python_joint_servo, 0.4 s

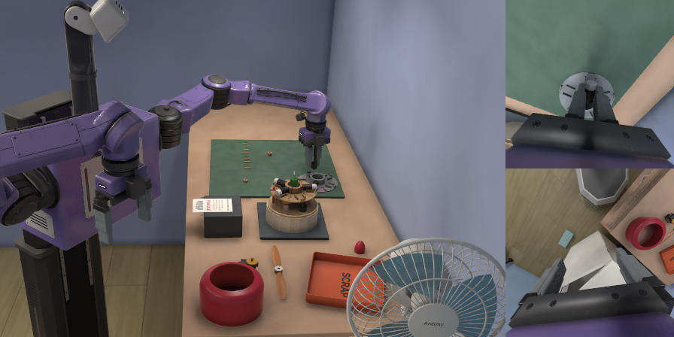R joints 152 53 62 116 -7 -121 98, 375 -199 1138, 0 0 -100, 0 100 0, 94. L joints 80 106 89 68 -54 -97 -44, 260 764 865, 0 0 -100, 57 82 0, 19. Torso joints 700. Base. Camera 1163 -920 1803, -50 74 -45, 82 58 3
right.servo_j([2.651, 0.924, 1.089, 2.018, -0.128, -2.109, 1.707])
right.gripper.move(0.094)
left.servo_j([1.390, 1.847, 1.552, 1.181, -0.939, -1.694, -0.767])
left.gripper.move(0.019)
torso.move(0.700)
base.move(0.000, 0.000, 0.000)

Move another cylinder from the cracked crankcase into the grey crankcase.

left.servo_j([1.389, 1.841, 1.547, 1.171, -0.936, -1.689, -0.769])
left.gripper.move(0.015)
